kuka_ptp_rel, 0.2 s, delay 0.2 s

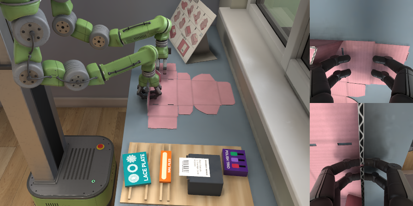R joints -24 -18 73 45 148 118 -12, 458 8 743, 1 14 -99, -100 4 -1, 0, tips 18 -6 129, 18 8 129, -18 9 128, -18 -6 129. L joints 4 -6 56 56 57 -136 -43, 515 204 757, 0 -9 -100, 3 100 -9, 46, tips 18 31 131, 18 -31 131, -18 -31 131, -18 31 131. Torso joints 616. Base. Camera 501 -1108 1623, -1 77 -64, 100 1 0

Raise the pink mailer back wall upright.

R: PTP_REL {A1 -0.06, A2 -0.06, A3 0.17, A4 0.03, A5 -0.13, A6 0.19, A7 -0.03}
L: PTP_REL {A1 0.99, A2 11.63, A3 -7.47, A4 -7.84, A5 1.44, A6 6.20, A7 -4.53}
L: GRIP(46.4)
